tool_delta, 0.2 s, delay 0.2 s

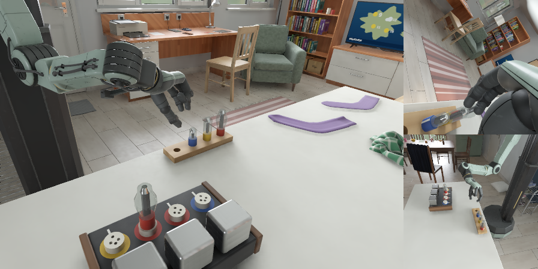R -49 316 670, 43 89 16, 17 -26 95, 54, tips 19 19 148, 31 92 150, 8 93 150, -14 48 80. Camera 479, 2 50 87, 100 -4 0

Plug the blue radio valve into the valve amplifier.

R511539520498501497501t500500500m500501500r500500499
